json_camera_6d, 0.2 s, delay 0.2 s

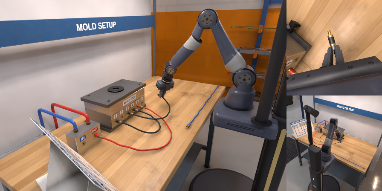R 126 0 1321, -19 77 61, 91 -10 41, 9. Base. Camera 588, -3 -92 -39
{"arm": {"position": [0.126, 0.000, 1.321], "rotation": [-0.375, -0.633, 0.677, 0.908, -0.103, 0.407], "gripper": 0.009}, "base": [0.000, 0.000, 0.000]}

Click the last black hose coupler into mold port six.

{"arm": {"position": [0.094, 0.029, 1.266], "rotation": [-0.607, -0.575, 0.549, 0.748, -0.181, 0.638], "gripper": 0.000}, "base": [0.000, 0.000, 0.000]}
